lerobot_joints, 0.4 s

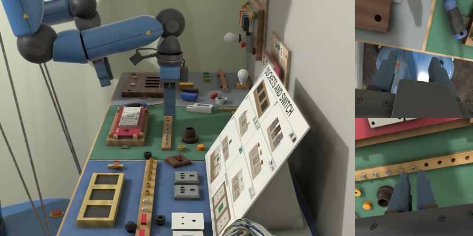R joints -10 6 97 0 -104 10, 468 -150 56, 0 0 -100, 0 100 0, 14. L joints -45 -25 128 -11 -93 43, 279 75 75, 26 0 -97, -1 -100 0, 54. Torso joints 623. Base. Camera 483 -1483 510, 0 94 -34, 100 0 1
{"right_j1.pos": -9.6, "right_j2.pos": 6.4, "right_j3.pos": 97.3, "right_j4.pos": 0.0, "right_j5.pos": -103.9, "right_j6.pos": 9.7, "right_grip.pos": 15, "left_j1.pos": -45.0, "left_j2.pos": -24.8, "left_j3.pos": 128.3, "left_j4.pos": -10.6, "left_j5.pos": -92.6, "left_j6.pos": 43.1, "left_grip.pos": 57, "t1.pos": 622.9, "forward.pos": 0.0, "left.pos": 0.0, "turn_left.pos": 0.0}

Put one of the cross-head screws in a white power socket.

{"right_j1.pos": -9.6, "right_j2.pos": 6.2, "right_j3.pos": 95.3, "right_j4.pos": 0.0, "right_j5.pos": -101.6, "right_j6.pos": 9.9, "right_grip.pos": 15, "left_j1.pos": -45.0, "left_j2.pos": -24.8, "left_j3.pos": 128.3, "left_j4.pos": -10.6, "left_j5.pos": -92.7, "left_j6.pos": 43.3, "left_grip.pos": 57, "t1.pos": 622.8, "forward.pos": 0.0, "left.pos": 0.0, "turn_left.pos": 0.0}
